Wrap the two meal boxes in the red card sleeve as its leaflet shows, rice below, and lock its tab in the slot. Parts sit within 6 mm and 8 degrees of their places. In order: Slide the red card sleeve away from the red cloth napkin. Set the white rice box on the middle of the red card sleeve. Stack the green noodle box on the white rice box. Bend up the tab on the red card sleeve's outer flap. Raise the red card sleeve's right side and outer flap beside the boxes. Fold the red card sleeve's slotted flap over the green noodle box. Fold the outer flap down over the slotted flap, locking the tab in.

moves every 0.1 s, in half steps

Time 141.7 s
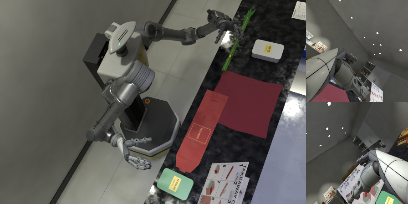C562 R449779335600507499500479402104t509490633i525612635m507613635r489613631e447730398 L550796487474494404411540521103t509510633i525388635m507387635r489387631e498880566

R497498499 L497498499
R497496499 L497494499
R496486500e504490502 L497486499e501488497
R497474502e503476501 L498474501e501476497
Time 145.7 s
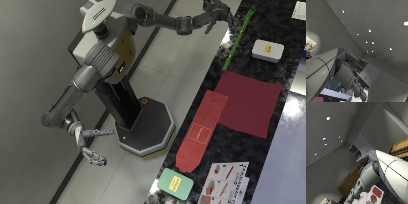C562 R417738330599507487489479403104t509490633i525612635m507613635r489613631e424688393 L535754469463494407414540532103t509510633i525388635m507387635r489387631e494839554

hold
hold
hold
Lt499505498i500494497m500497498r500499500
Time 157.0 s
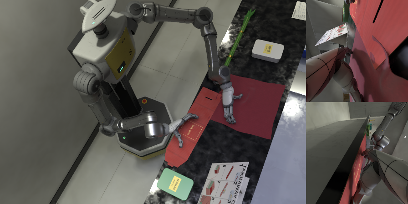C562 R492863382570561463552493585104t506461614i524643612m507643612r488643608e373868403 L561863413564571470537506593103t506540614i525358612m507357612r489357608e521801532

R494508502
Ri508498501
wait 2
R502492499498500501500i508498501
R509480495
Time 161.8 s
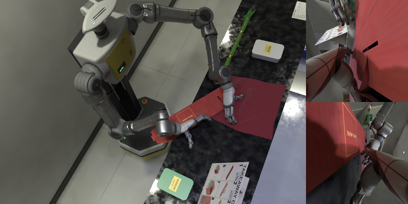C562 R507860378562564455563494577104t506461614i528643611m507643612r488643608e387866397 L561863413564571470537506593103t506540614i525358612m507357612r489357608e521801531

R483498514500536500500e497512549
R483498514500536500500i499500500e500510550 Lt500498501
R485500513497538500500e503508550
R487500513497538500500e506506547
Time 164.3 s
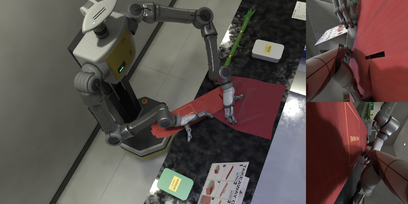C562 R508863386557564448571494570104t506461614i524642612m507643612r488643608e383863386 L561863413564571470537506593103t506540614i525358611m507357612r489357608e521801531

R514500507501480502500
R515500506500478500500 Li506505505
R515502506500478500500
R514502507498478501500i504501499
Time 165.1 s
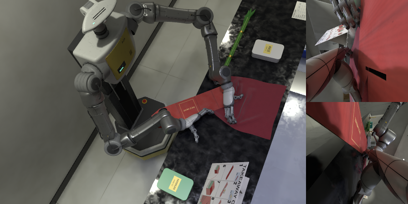C562 R514863389568564464551494586104t506461614i524641612m507643612r488643608e386853369 L561863413564571470537506593103t506540614i525358612m507357612r489357608e521801532

Ri506503498
R501500502500498500500
hold
R500502500
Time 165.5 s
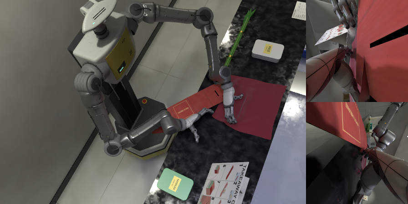C562 R514863389569564466550493587104t506461614i527644610m507643612r488643608e386852368 L561863413564571470537506593103t506540614i525358612m507357612r489357608e521801531

Ri503500501
Ri502499501 Lt500498502
hold
Ri502498501
Ri502498502
Ri501498502
hold
Ri501497502
R502492499
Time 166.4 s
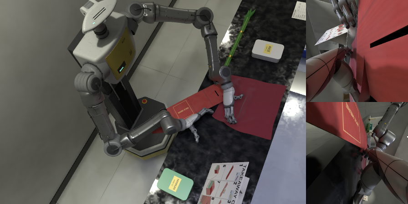C562 R514863389569564466549493587104t506461614i526644611m507643612r488643608e386852368 L561863413564571470537506593103t506539614i525358612m507357612r489357608e521801531

R503478497i501497502
R504466499
R504462502i499501499
R501472520500506500500i498501499
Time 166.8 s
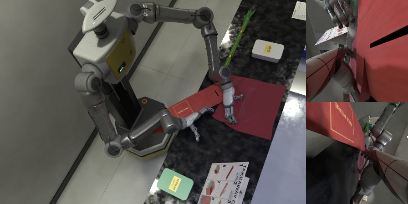C562 R515857389569564466549494587104t506461614i526641613m507643612r488643608e389850366 L561863413564571470537506593103t506540614i525358612m507357612r489357608e521801531

R499488543499512498500e516536557
R498500567499518498500
R497504583500522497500
R496504589499526496500
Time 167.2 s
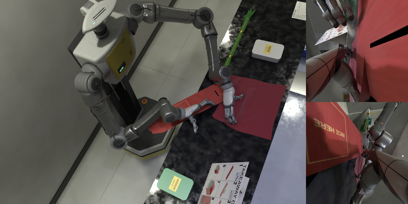C562 R514856401565564458559493580104t506461614i525642612m507643612r488643608e392859382 L561863413564571470537506593103t506540614i525358612m507357612r489357608e521801531

R496504589499526496500e518542618
R496502589500526497500e520524593
R495502588500524497500e523510565
R495514566499518498500e517502530
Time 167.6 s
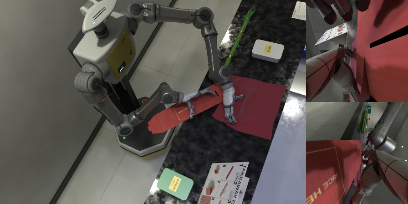C562 R513857417558563447572492569104t506461614i525642612m507643612r488643608e396865403 L562863413564571470537506593103t506539614i525358612m507357612r489357608e521801531

R497528537497510500500e510498497
R500530513496502501500e508494478
R501526502497500503500e507492474
R499520498498500504500e506492476
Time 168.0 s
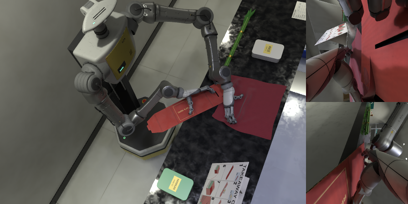C562 R513862424554561442577493564104t506461614i523643611m507643612r488643608e397865400 L561863413564571470537506593103t506539614i525358612m507357612r489357608e521801531

R499518498e506492476
R499512498i503499501e506494482
Re502498493
R502510499498500501500
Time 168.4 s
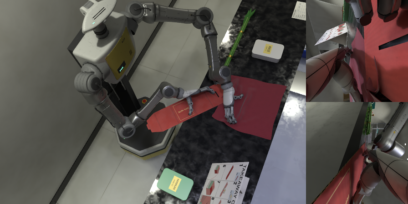C562 R512864424553561442577495564104t506460614i521644610m506643612r488643608e398863397 L561863413564571470537506593103t506539615i525358612m507357612r489357608e521801531

Ri506498502
R499510498
Li505505504
R500510497500498503500i507497503
R498510494500496503500i508497503
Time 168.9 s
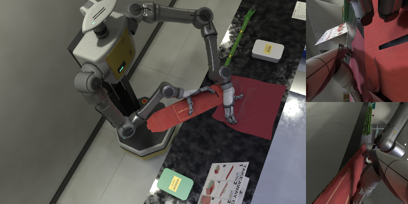C562 R512864424553561442576495565104t506460614i520643610m506643612r488643608e399863397 L561863413564571470537506593103t506539615i525357612m507357612r489357608e521801531

R497510490500494500500i509497503
R493510485498490501500
R492510481498486501500i510496503
R492510478498484501500i510495504
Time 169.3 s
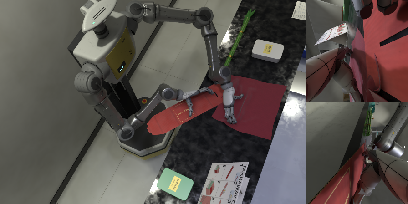C562 R512863423557561445572495569104t506461614i522644610m507643612r488643608e397862392 L562863413564571470537506593103t506539615i525357612m507357612r489357608e521801531

R491512476498482501500i511495504
R491512476498480501500
R491512476500480503500i511494505
R492512475498480504500i511493505 Li504506504
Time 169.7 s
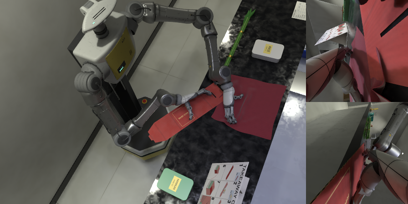C562 R510863419563561452564494577104t506461614i523644610m507643612r488643608e393859382 L562863413564571470537506593103t506539615i525357612m507357612r489357608e521801531

R492512475497478503500i511493505 Lt500498501
R492512478498478501500i512493505
R491512479497478503500i512492505
R492512481497478503500
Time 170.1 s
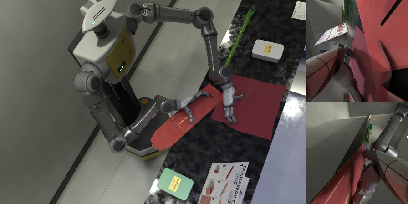C562 R509863416569561462552494585104t506461614i524644611m507643612r488643608e391853371 L561863413564571470537506593103t506539615i525358612m507357612r489357608e521801531

R495514481497478503500i512492505 Li505505504
R495514481497478503500
R496512483497478503500i512492505
R496514485497478503500
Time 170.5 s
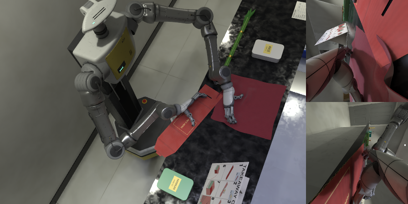C562 R509863413574561471541493591104t506460614i524643611m507643612r488643608e390845360 L561863413564571470537506593103t506539615i525358612m507357612r489357608e521801531

R497514487495476504500i512492505
R497514487495476504500i512492505 Lt500499501
R497514487497478503500t500501500
R499514490496480501500i513493505
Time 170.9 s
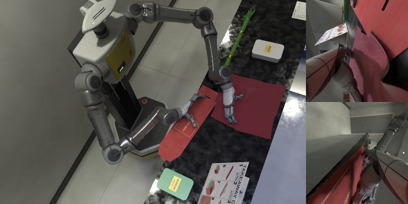C562 R508863412577561482528493596104t506460614i524642612m507643612r488643608e391836351 L561863413564571470537506593103t506539614i525359612m507357612r489357608e521801531

R499514493494482502500i513493505 Li505504503
R499514493494486502500 Li505503503
R499514496496488501500
hold
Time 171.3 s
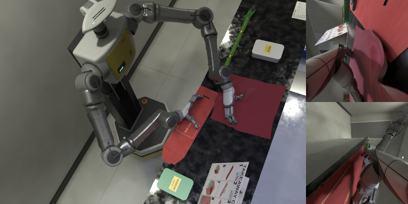C562 R509863411579561488520493598104t506461615i524642613m507643612r488643608e392829346 L561863413564571470537506593103t506539614i525359613m507357612r489357608e521801531

Li505503502
R499514498494496502500i514494503
Li505502502
Li505502502
hold
Li505502501
Ri515494503
Rt500500501
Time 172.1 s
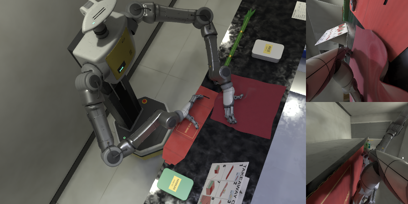C562 R509863411578561488520493598104t506461615i524642612m507643612r488643608e393829346 L561863413564571470537506593103t506539614i525359612m507357612r489357608e521801531

Rt500499500 Li504501501
Rt500500501
Rt500500499
Rt500500499
hold
Ri515495503 Li505500501
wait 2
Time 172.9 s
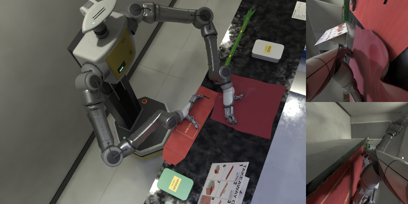C562 R509863411578561489520493598104t506461614i525642612m507643612r488643608e393829346 L561863413564571470537506593103t506539614i525358612m507357612r489357608e521801531

hold
hold
L501512502
hold
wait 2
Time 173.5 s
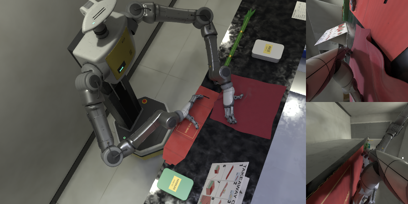C562 R509863411578561489520493598104t506461615i525642612m507643612r488643608e393829346 L562863413564571470537506593103t506539614i525358612m507357612r489357608e521801531

hold
Ri514495503
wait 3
Rt500499500
hold
hold
Ri514496503
Li505502502
Rt500499499
hold
hold
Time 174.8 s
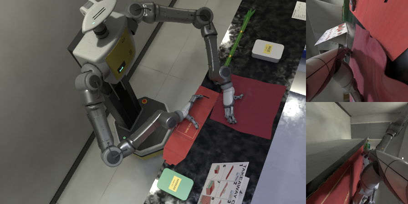C562 R509863411578561489519493598104t506461615i525642612m507643612r488643608e393828346 L562863413564571470537506593103t506539614i525357612m507357612r489357608e521801531

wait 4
Ri514496502
hold
hold
Li505503502
hold
R497514500494496502500
R497514500494494502500i514496501 Li505503502
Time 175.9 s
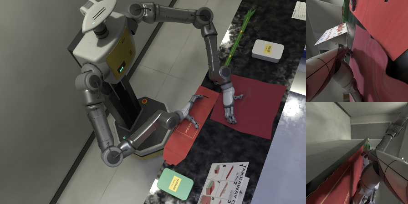C562 R509863411578561490518493598104t506461614i525642612m507643612r488643608e393828345 L562864413564571470537506593103t506540614i525357611m507357612r489357608e521801531

R496514501493490501500
R494514499493490501500 Li505503502
R493512501494490499500
R494512502496490501500 Lt500498502
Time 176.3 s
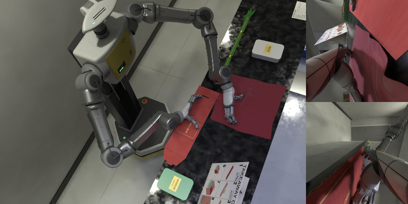C562 R508863412579561493514493599104t506460614i525642611m507643612r488643608e394825344 L562864413564571471536506593103t506540614i525357611m507357612r489357608e521801531

R496512501494490502500
Ri513496503
hold
Ri513496503
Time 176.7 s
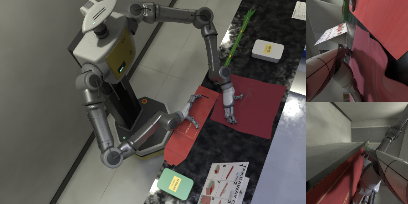C562 R508863412579562494513493599104t506460614i525642612m507643612r488643608e394823342 L562864413564571471536506593103t506539614i525357611m507357612r489357608e521801531

Li505503503
hold
R497512503
R497502503
R497490500494496499500
R499476490494504499500
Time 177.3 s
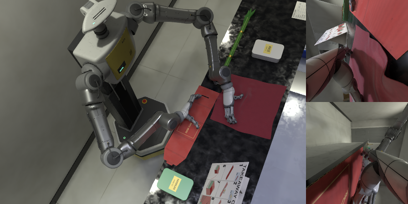C562 R508862412578562495513493599104t506461614i530642612m507643612r488643608e395822342 L562864413564571470537506593103t506540614i525357611m507357612r489357608e521801531

R501468479494514499500 Li505504503
R502476475497518500500t500501500i501499501
R502490475500520500500t500501500i490503499
R504498476500520500500t500499500i488503498
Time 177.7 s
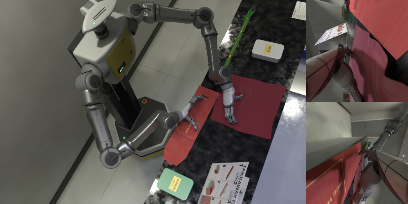C562 R508857406577562484525494597104t506462615i535640614m507643612r488643608e391825343 L562863413564571470537506593103t506540614i525358611m507357612r489357608e521801531

R504500476500520500500t500499499
R504502476500520500500i495501499
R502502475500520500500
R502502475500520500500
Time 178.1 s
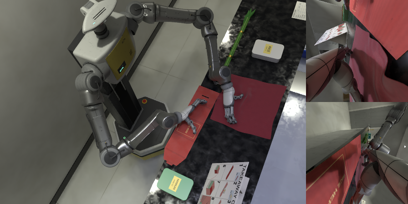C562 R509858400573563473539494592104t506461615i525642612m507643612r488643608e388832347 L562863413564571470537506593103t506540614i525358611m507357612r489357608e521801531

R504500476500520500500
R504500476500520500500
R504500476500520500500 Li505504504
R504502476500520500500
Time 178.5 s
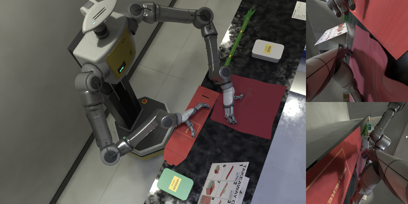C562 R509858394568563463552493585104t506461615i525642612m507643612r488643608e387837352 L562863413564571470537506593103t506540614i525357612m507357612r489357608e521801531

R504502476500520500500
R504508471500524500500
R506516466501528502500
R504522476498520501500
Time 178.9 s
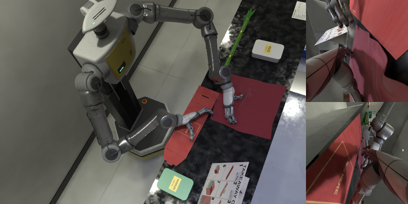C562 R510859388562564454564493576104t506461615i525642612m507643612r488643608e386843357 L561863413564571470537506593103t506540614i525358612m507357612r489357608e521801531

R501522492 Li505504503
R500516500
R500512503502500499500
R498508501502498499500 Li505504502
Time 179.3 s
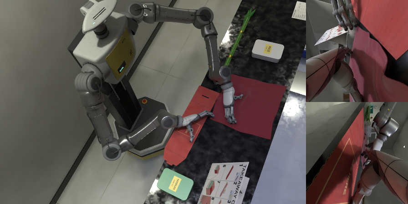C562 R510863386559564450569493572104t506461615i524642612m507643612r488643608e386846360 L562863413564571470537506593103t506540614i525358612m507357612r489357608e521801531

R497506503500496500500i501500500
R497504503500494500500
R495504504503494500500
R494504502503492500500
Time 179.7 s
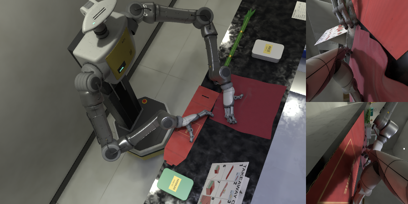C562 R510863387560564452566493575104t506461614i524643611m507643612r488643608e385845358 L562864413564571470537506593103t506540614i525358611m507357612r489357608e521801531

R494504502502492499500i502499500
R495504504502494499500
R497504503i501500500
Lt500497502i504504504
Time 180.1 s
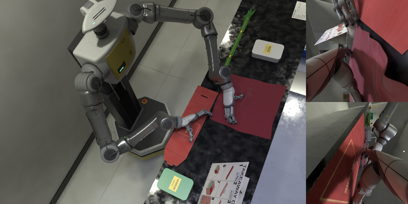C562 R509863387562564455563494577104t506461614i525642611m507643612r488643608e384843356 L562864413564571470537506593103t506540614i525358611m507357612r489357608e521801531

hold
hold
R498504501500498500500
R498504501498498501500
R498504501498498501500i502500501 Li505504503
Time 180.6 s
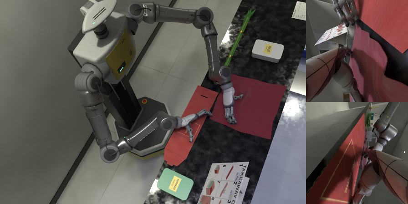C562 R509863387562564455562495578104t506461614i523642611m507643612r488643608e384842356 L562863413564571470537506593103t506539614i525358612m507357612r489357608e521801531

R497504503498496501500i503500501
Ri504500501
R497504503500496500500
Ri505499500
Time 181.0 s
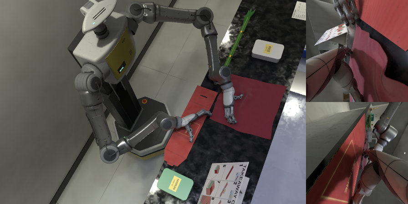C562 R508863387563564455561495579104t506461615i522643612m507643612r488643608e384841355 L562863413564571470537506593103t506540614i525358612m507357612r489357608e521801531

Ri506499500
hold
Ri506499501
Ri506499501
Ri506499501
R498500501i504498502m500498502r500498502 L501506502t500498502i503504504m500502502r500502502
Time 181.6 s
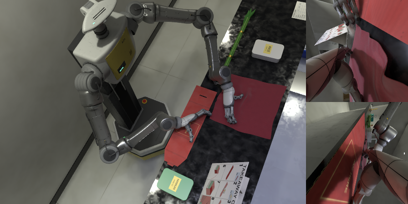C562 R508863388563564456561495579104t506461615i524643611m507643612r488643608e384841355 L562863413564571470537506593103t506539614i525358612m507357612r489357608e521801531

R498478501t500504503i502494506m500495506r500495505 L501482502t500496503i501506506m500505505r500505505
R497448500498498501500t501508506i501491509m500492509r500492508 L501450504t501492505i500509508m500509508r500508508
R494414492t501509509i499489510m500490510r500490509e518454462 L506412513t501492508i499510509m500510509r500510509
R483400480501498502500t501512509i499489509m500489509r500489509e510436450 L509392529500500500500t501489509i499510509m500511510r500511509
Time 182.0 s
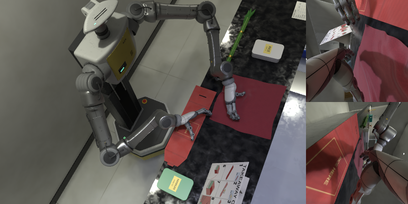C562 R508853386563564456560495580104t506468620i526634620m507635621r489635616e386836350 L563854414564571471537505593103t506533620i525366620m507366620r489365616e523792534

R464426447501496504500t500510508i499496503m500496502r500493505e474420438 L525416565501500502500t500490508i499503502m500502501r500506505
R448462416502494506500t499515507i499491504m500494501r500495504 L545454595t499484508i499510504m500505501r500505504
R442482400504494507500t500497499i500498502m500497502r500499501 L555480610501500504500t500502499i500503502m500502501r500501501
R443488397504494507500t500498497i500498502m500497503r500498502 L559490615t500503498m500503504r500502502
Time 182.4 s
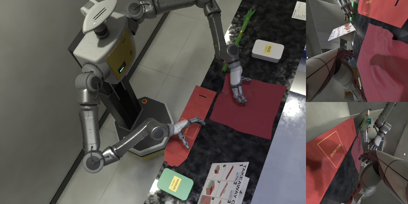C562 R498843371562567460557496582104t508481629i525625626m507627625r489628622e374817337 L571842432563572471537505593103t508519629i524376626m507372624r489372622e523776547

R443490397504494507500t500497497i500499502m500497504r500497503 L560492616503500503500t500505497m500502503
R441490398504494507500t500501499i500499501m500499501r500499501 L559494618503500503500t500499500i500501501m500501500
R441490398504494507500 L558492616503500503500t499486505i500509504m500505501
R442490400502494506500 L556494614503500503500t500500499i500501500m500500501
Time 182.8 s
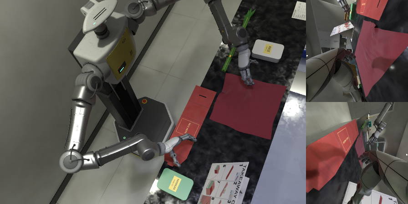C562 R486841349561571465553497585104t507478626i525625627m507625628r489626624e359789329 L584840457562573471537505593103t507522628i525376628m507374626r489373623e520766559

R447490409502496506500 L550494601503498503500t499498501i500502501m500500501
R455492421502498506500e487420500 L543496586503498503500t499506497i500495498e500486503
R457494424502498506500e480476504 L542496582503500503500e495486507
R451494419504494507500e475506505 L548494595e495486507
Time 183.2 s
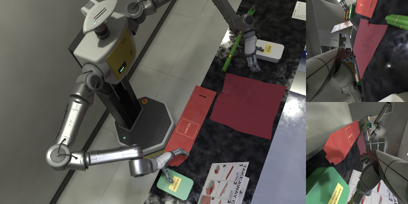C562 R475839328559573467551497586104t507477626i525625627m507626627r489626623e353770329 L596839479560575472537505593103t507522627i525375627m507374627r489373623e517761564

R444496414505494509500 L553492607503500503500e497490503
R456514435505494506500 L555492613
R475530464 L553496607
R488524486 L540518579503498500500
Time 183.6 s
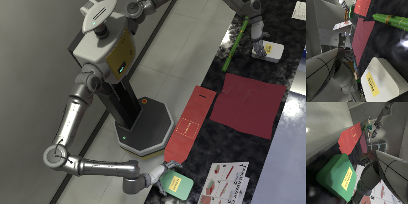C562 R467843315559576471548496588104t507477626i525625627m507626627r489626623e349773330 L608838502559576473537504593103t507523626i525375627m507374627r489373623e517761566

R496508498 L524532548
L511524522501500502500
hold
hold
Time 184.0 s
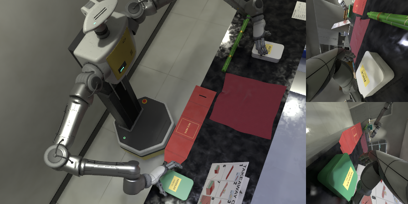C562 R467843315558576471548497588104t507477626i525625627m507626627r489626623e349774330 L610843506558577473537504593103t507523626i525375627m507374627r489373623e518766565

L494498499502498499500
hold
hold
R497498503
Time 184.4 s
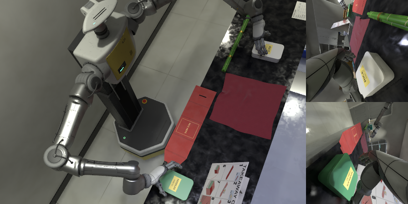C562 R467843315558576471548497588104t507477626i525625627m507626627r489626623e349774330 L610843506559577474536503593103t507523626i525375627m507374627r489373623e518765565

hold
hold
L500502500
L516524494
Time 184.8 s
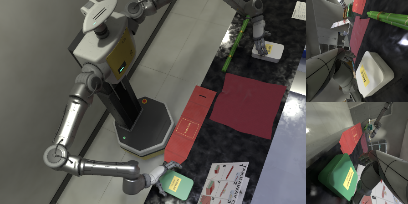C562 R467843315558576471548497588104t507477626i525625627m507626627r489626623e349774330 L611844506559577474536503593103t507523626i525375627m507374627r489373623e518766565

L531548490
L524552491
L507542496
L497526503
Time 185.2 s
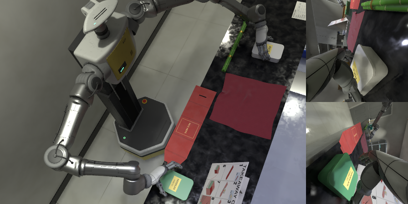C562 R467843315558576471548497588104t507477626i525625627m507626627r489626623e349774330 L615854504558577474537504593103t507523626i525375627m507374627r489373623e521777557

R495496504500500500500 L493514504
L494504502
hold
hold
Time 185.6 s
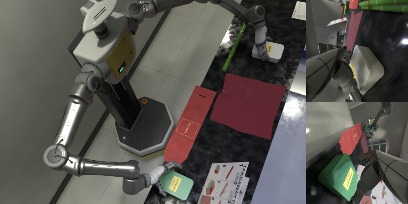C562 R467843315558576471548497588104t507477626i525625627m507626627r489626623e349774330 L615855505559577474536503593103t507523626i525375627m507374627r489373623e520778557

hold
hold
hold
L495496504
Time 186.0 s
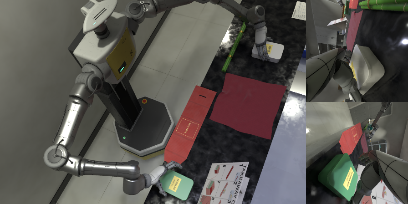C562 R467843315558576471548497588104t507477626i525625627m507626627r489626623e349774330 L615855504559577474536503593103t507523626i525375627m507374627r489373623e520778557

L494496505
L494498502
hold
hold
hold
